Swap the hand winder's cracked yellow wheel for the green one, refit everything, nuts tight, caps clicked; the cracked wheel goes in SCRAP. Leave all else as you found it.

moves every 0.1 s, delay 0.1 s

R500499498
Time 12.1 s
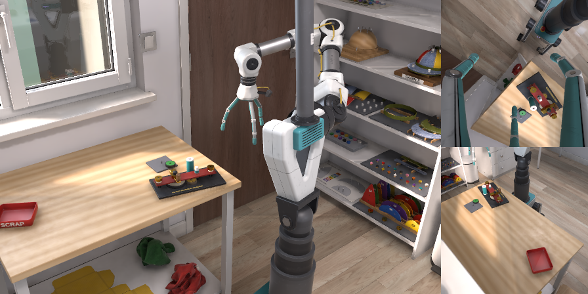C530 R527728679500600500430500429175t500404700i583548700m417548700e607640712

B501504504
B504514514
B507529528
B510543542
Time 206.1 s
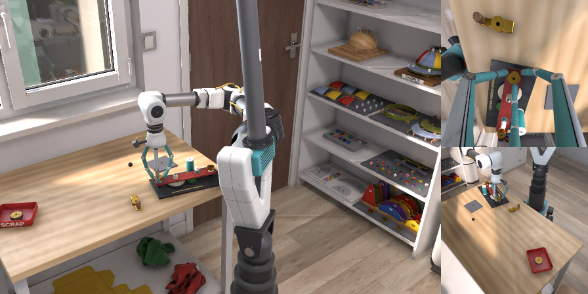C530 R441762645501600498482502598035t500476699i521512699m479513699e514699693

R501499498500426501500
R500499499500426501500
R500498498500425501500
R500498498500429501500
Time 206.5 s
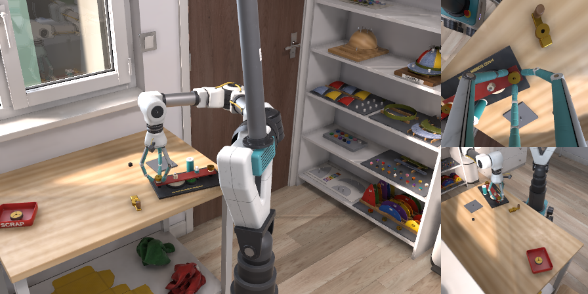C530 R441762645501600499412501548035t500476699i521512699m479513699e514698694

R501499498500450501500
R501499499
R501499499500492500500
hold
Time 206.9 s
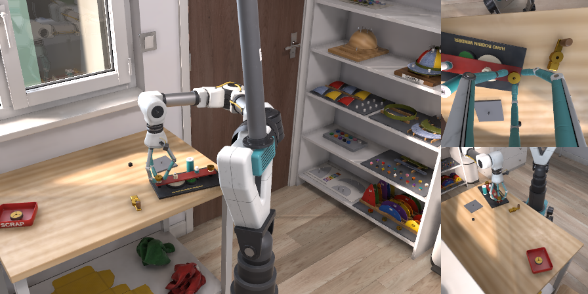C530 R441761645501600499400500495035t500476699i521512699m479513699e514698694

hold
R500499498501501500500t500501500i498499500m501499500
R501499498502501501500t500504500i497498500m503498500
Ri497498500
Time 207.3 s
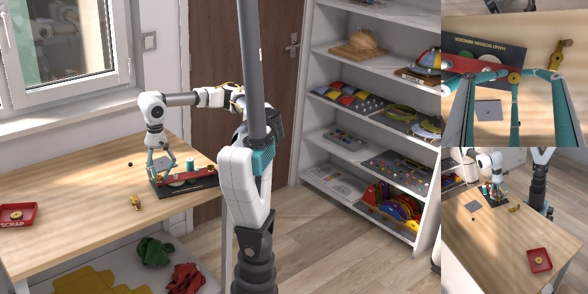C530 R441762645501600499400501494034t500477699i520512699m480512699e514698694

R501499499501502500500t500504501i497498501m503498501
R500499499500504500500t500499500i497498500m503498500
R500499499500509500500i496498500m503498500
R500499499500528500500i495497500m504497500e502498501
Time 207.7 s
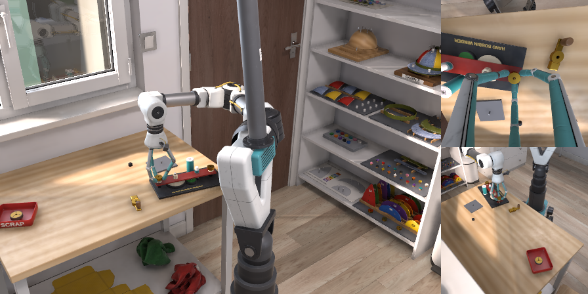C530 R441762645500600500400500497027t500479700i517509700m483510700e514698693

R501499499500550500500t500504499i496498499m503498499
R501499499500567500500t500509498i491496496m509494496
R501499499500573500500t500513497i484493494m514491494
R501499499500574500500i483493494m515489494
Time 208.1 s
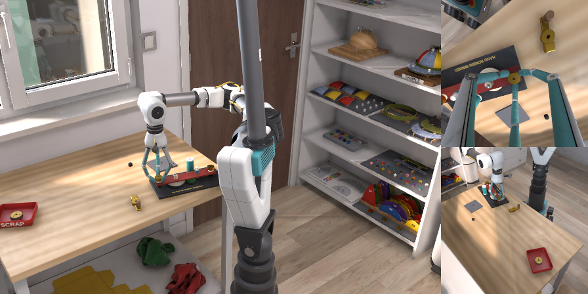C530 R441762645500600500416500554024t500481699i517507699m485511699e514698694

R501498499500574500500
R501498499500575500500
R501498499500575500500e502501500
R501498499500575500500i483494494
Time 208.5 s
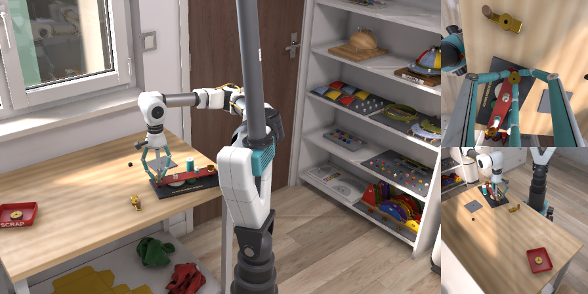C530 R441762645500600499489501599023t500482699i516507699m485511699e514700693

R501498498500574500500
R501498498500574500500
R501498498500574500500
R501498498500575500500
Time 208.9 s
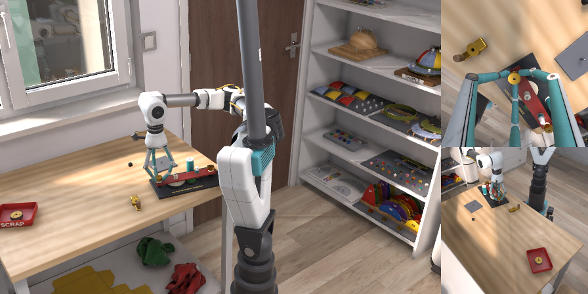C530 R441762645500600499571500570023t500482699i516507699m485511699e514700693

R501498498500575500500e502502500
R500498498500575500500
R500498498500574500500i482495494
R500498497500574500500
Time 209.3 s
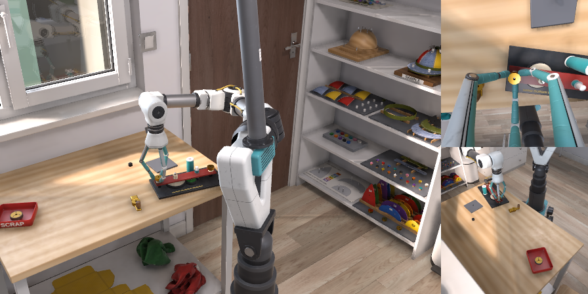C530 R441762645500600499599500488023t500482699i516507699m485511699e515701693

R500498497500574500500
R499498498500575500500
R499498498500575500500e501502500
R499499498500575500500
